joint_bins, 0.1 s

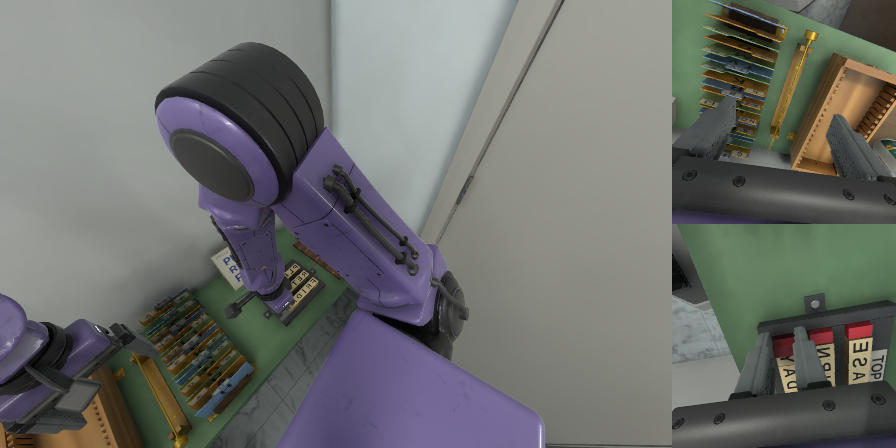R joints 150 -13 6 134 37 -19 83, 354 -201 37, 0 0 -100, 99 -13 0, 23. L joints 152 12 41 110 -13 -69 71, 420 59 212, 0 0 -100, 0 100 0, 94. Torso joints 705. Base. Head -58 46. Camera 93 -68 633, 37 -59 -72, -85 -53 0

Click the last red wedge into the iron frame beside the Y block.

126 128 128 127 128 130 127 35 128 128 128 128 128 128 128 255 128 128 128 128 128 128
